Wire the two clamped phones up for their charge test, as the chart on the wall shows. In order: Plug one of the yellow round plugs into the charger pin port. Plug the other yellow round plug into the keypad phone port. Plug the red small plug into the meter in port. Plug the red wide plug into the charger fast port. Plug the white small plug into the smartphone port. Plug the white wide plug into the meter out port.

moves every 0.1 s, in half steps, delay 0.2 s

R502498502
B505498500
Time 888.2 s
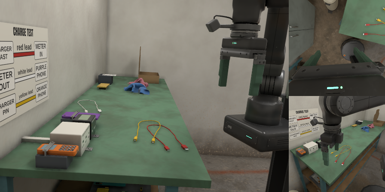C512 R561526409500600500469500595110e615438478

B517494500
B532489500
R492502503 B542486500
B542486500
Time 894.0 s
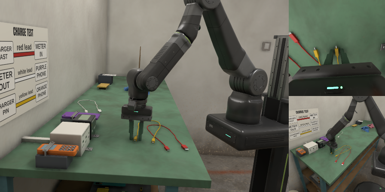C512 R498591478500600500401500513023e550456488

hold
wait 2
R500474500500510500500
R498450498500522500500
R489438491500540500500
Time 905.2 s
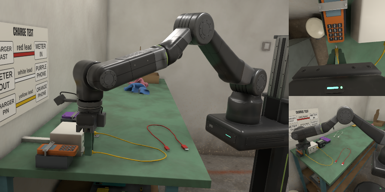C512 R464582423500600500502500600010e540486462

R502498504
hold
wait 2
R494496503
R486496505
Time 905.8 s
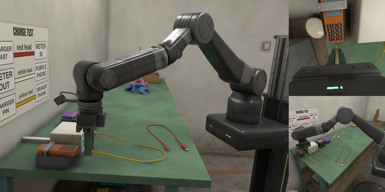C512 R465582423500600500502500600010e540486463

R482498504
R484498503
R486496501
R484498503
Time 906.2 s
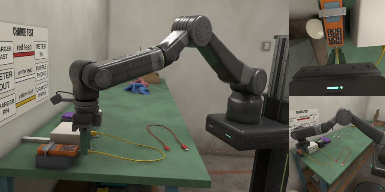C512 R462582423501600500502500600010e539489463

R482498502
R480498502
R480498502
hold
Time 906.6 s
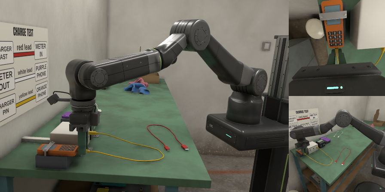C512 R460581423502600500502500600010e537492462

hold
R492498501
R496498502
R502498502
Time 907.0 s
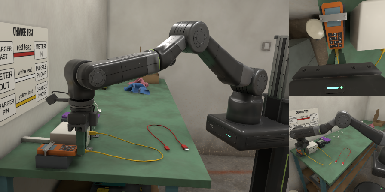C512 R459581423502600500502500600010e537493462

R504498502
hold
R504498504
hold
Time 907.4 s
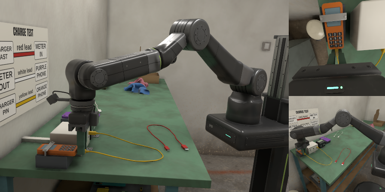C512 R459582423500600500502500600010e537491463

hold
R504498504500500500515
hold
hold
hold
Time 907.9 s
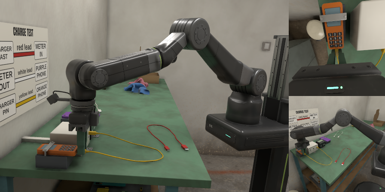C512 R459582423500600500502500600010e538490463

R504498502
hold
hold
hold
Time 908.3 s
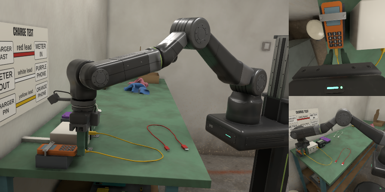C512 R460581424500600500502500600025e538490463

R502472502
R508448505500496500500
R534444519500474500500
R563460534500450500500
R582476543500436500500
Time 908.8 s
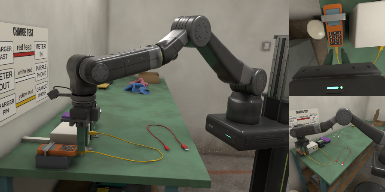C512 R460577424500600500501500600025e539487464

R588488548500432500500
R588496548500430500500
R588496548500430500500
R588496548502430500500
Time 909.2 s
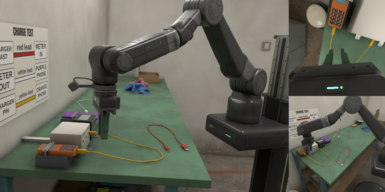C512 R476571432500600500459500591025e549469469

R590496548502430500500
R590498548500428498500
R588496548500428498500
R588496548500430500500
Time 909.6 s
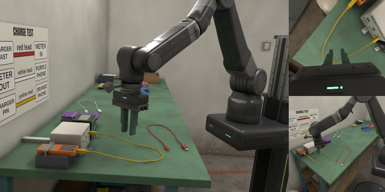C512 R494571441499600500419499559025e560455475

R588496546500432500500
R582498543500436500500
R571498538502442500500
R554498529502456498500
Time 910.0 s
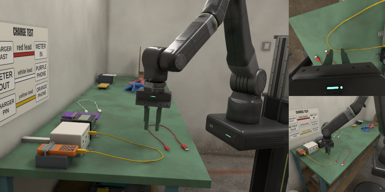C512 R513570451500600499401500511025e571445481

R538498519500472498500
R519498512500486500500
hold
hold
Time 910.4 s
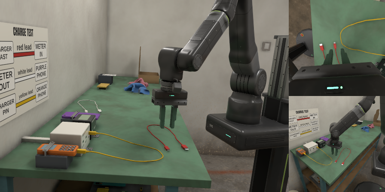C512 R525570457500600500402500478025e577440485

hold
hold
R502518504
R503540508
R503560512
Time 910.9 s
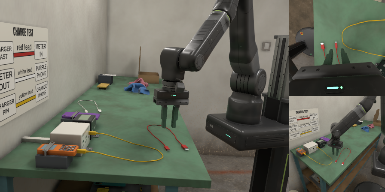C512 R526570458500600500403500476025e578440486

R503568514
R501566510
R501554508
R502538504
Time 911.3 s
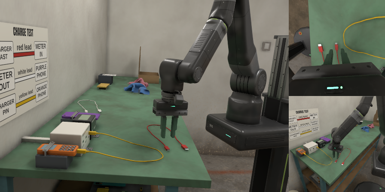C512 R526582460500600500403500476025e571445480

R504524502
hold
R502502502
hold
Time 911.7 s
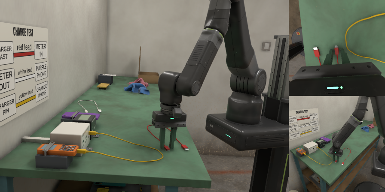C512 R526591461500600500403500476025e566450476

R500498502498502500475
hold
R502498502500500500500
hold
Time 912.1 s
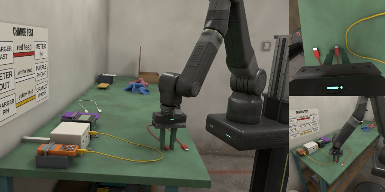C512 R526591461500600499403500477025e566450476

hold
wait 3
R500476500500510500500
R498452502500524500500
R487436507500540500500
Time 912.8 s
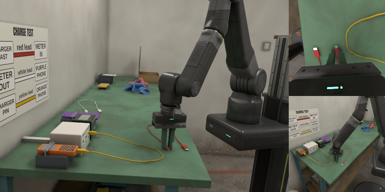C512 R526591461500600500403500477012e566450476

R473438512500552500500
R454456516500560500500
R440476521500564500500
R434490524500566500500
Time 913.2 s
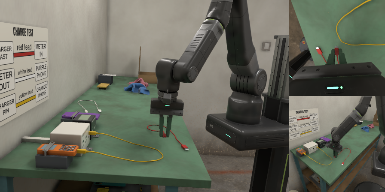C512 R520578462500600500401500515012e570444484

R432496524500566500500
R430498524500566500500
R430500524500566500500
R430498524500566500500
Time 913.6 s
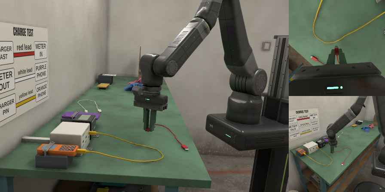C512 R505577467501600500420501560012e562448486

R430498524500566500500
R430500524500564500500
R430500524500564502500
R430500524502564502500
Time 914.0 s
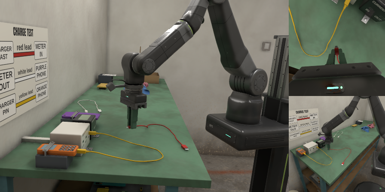C512 R492577471501600499452501588012e556451488

R430502522502562500500
R428514516500544500500
R431522510500524502500
R443518505500510502500
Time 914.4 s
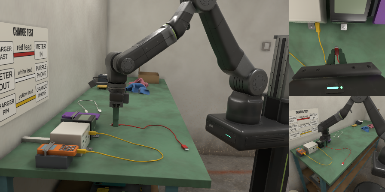C512 R476578476501600500495500600012e547458490

R460510502
R480502500
hold
R502498500
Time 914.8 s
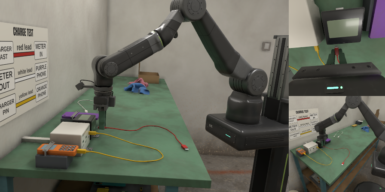C512 R465581477500600500502500600012e539466490

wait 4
R502500500
hold
hold
hold
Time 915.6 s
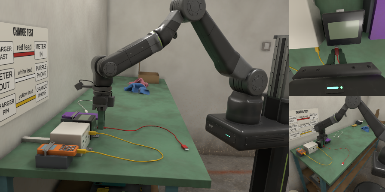C512 R465581477500600500502500600012e538467490

R492496499
R482496500500502500500
R480496500
R482498500
R482498500
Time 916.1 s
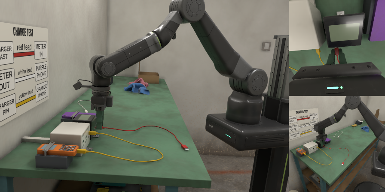C512 R463581477500600500502500600012e537468490

R478498502
R480498500
hold
hold
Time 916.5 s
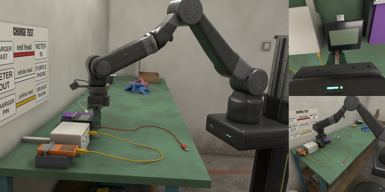C512 R460581477502600500503500600012e535471490

R496498500
R504498500
R506498501
hold
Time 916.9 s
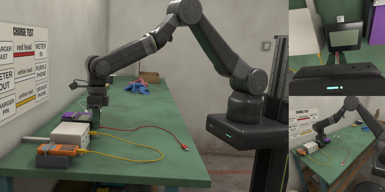C512 R460581477501600500503500600012e535471490

hold
R504498500500500500517
hold
hold
hold
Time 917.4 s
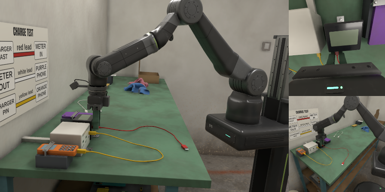C512 R460581477500600500502500600012e536469490

hold
hold
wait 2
R506474501500498500500
R516452499500490500500
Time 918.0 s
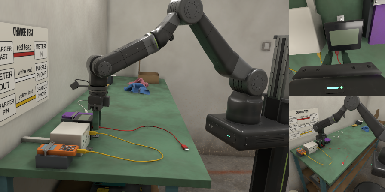C512 R461581477500600500502500600029e536469490

R549456494500470500500
R583480487500448500500
R602494483500436500500
R608500483500432500500
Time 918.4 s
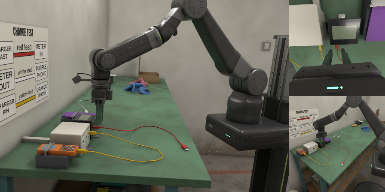C512 R465574476500600500492500600029e541463491

R610504486500430500500
R608506485500430500500
R608504485500430498500
R608504483500430498500
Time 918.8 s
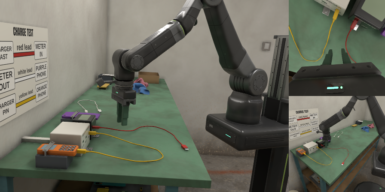C512 R487574473500600500446500584029e554452489

R608504483500430500500
R610506486500432500500
R610504486500432498500
R606504485500432498500
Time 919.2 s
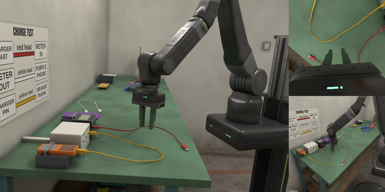C512 R510576469500600500411500546029e566445488

R598504487498436500500
R587504488498444500500
R567502492500458500500
R545502496500472498500
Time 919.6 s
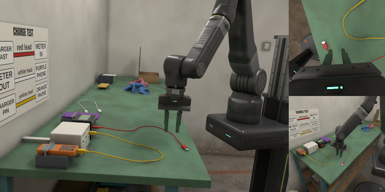C512 R532577466500600500400500498029e577440486

R522502498500486498500
hold
hold
hold
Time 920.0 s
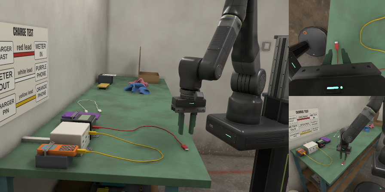C512 R542578464500600500403500475029e583438485

hold
R502520504
R501542506
R499554506
R499552506
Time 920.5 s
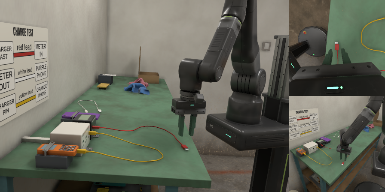C512 R543580465500600500403500476029e582439484

R502540504
R502524502
R500510502
hold
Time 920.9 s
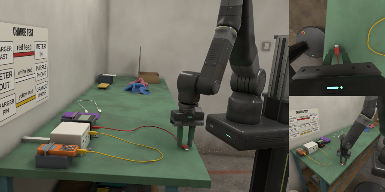C512 R542590465501600500403501476029e575445477

hold
R502498500500500500471
hold
hold
hold
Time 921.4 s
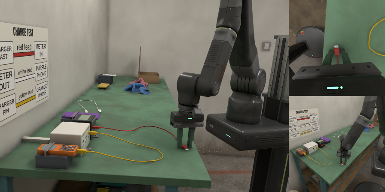C512 R542591465501600500403501476029e574446476

hold
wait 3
R500476502500510500500
R496452502500524500500
R482436498500540502500
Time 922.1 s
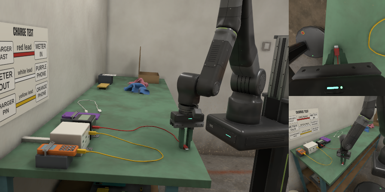C512 R542591465501600500403501476016e574446476

R464438495500554500500
R439456489500562500500
R419478485500566500500
R409494482500566500500
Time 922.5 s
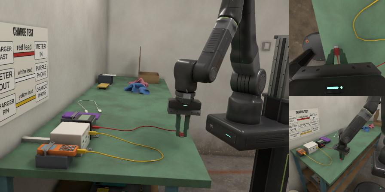C512 R535578464500600500401500515016e578440485

R405498482500566500500
R405500482500566500500
R405498482500566502500
R405498480500566502500
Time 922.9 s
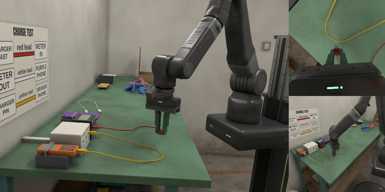C512 R515577460501600500420501560016e568446483

R405498480500566502500
R405500482500566500500
R407500482500566500500
R407500482498564502500
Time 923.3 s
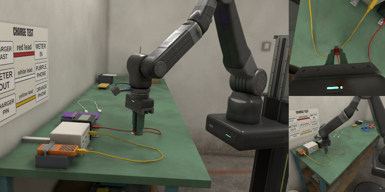C512 R497577456500600500452500588016e559452481

R407502484500560502500
R415512488500544502500
R424522495500524502500
R442518499
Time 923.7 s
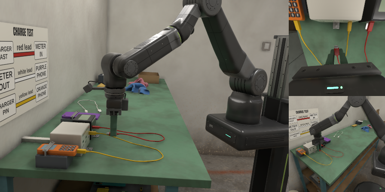C512 R477578452501600500495500600016e548463478

R458510500
R480502502
R494500503
hold
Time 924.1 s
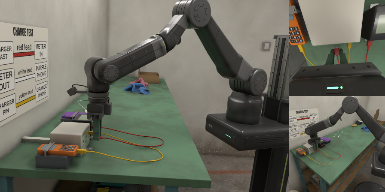C512 R465581451500600500502500600016e540473477

hold
R494498499500502500500
R486496499
R484498501
R486498503
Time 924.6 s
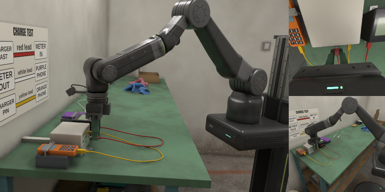C512 R464581451500600500502500600016e539474477

R488498503
R486498501
R482498500
R480498500
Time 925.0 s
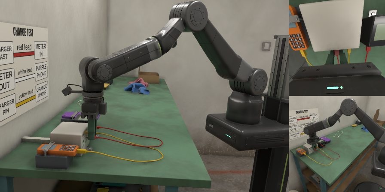C512 R461581451501600500503500600016e537476477

R480498500
hold
R488498501498502504500
hold
